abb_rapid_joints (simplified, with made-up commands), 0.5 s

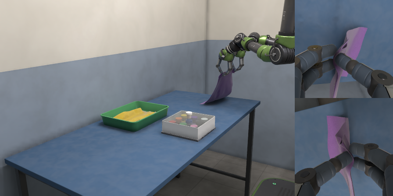R joints -8 -15 118 -15 -51 -162, 481 -190 226, 24 -1 -97, -97 10 -24, 0, tips 0 3 141, 12 16 145, -12 17 145. L joints -37 -3 107 -35 -62 -135, 489 6 227, 23 -1 -97, 97 5 23, 0, tips 0 -3 142, 12 -18 145, -12 -18 146. Torso joints 795. Base. Camera -208 1722 555, 58 -77 -26, -80 -59 -3
T_ROB_R: MoveAbsJ [-8.5,-14.8,117.7,-14.6,-51.0,-161.6], v10, fine, tool0;
T_ROB_R: g_MoveTo 0.0;
T_ROB_R: Set_thumb [0.0,3.3,141.4];
T_ROB_R: Set_index [11.5,15.7,144.8];
T_ROB_R: Set_middle [-11.5,16.9,145.2];
T_ROB_L: MoveAbsJ [-36.9,-2.9,106.7,-34.7,-62.2,-135.3], v10, fine, tool0;
T_ROB_L: g_MoveTo 0.0;
T_ROB_L: Set_thumb [0.0,-3.4,141.7];
T_ROB_L: Set_index [11.5,-17.9,145.2];
T_ROB_L: Set_middle [-11.5,-17.7,145.6];
Set_torso [795.4];
Set_base [0.0,0.0,0.0];

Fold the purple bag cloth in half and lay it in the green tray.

T_ROB_R: MoveAbsJ [-10.9,-9.7,123.5,-15.7,-56.3,-162.0], v200, fine, tool0;
T_ROB_R: Set_thumb [0.0,17.3,131.8];
T_ROB_R: Set_index [11.5,2.5,139.5];
T_ROB_R: Set_middle [-11.5,2.2,139.9];
T_ROB_L: MoveAbsJ [-33.5,-0.7,114.5,-34.1,-64.3,-141.9], v200, fine, tool0;
T_ROB_L: Set_thumb [0.0,-19.1,131.7];
T_ROB_L: Set_index [11.5,-3.1,139.6];
T_ROB_L: Set_middle [-11.5,-2.1,140.0];
Set_base [0.2,-0.1,0.0];
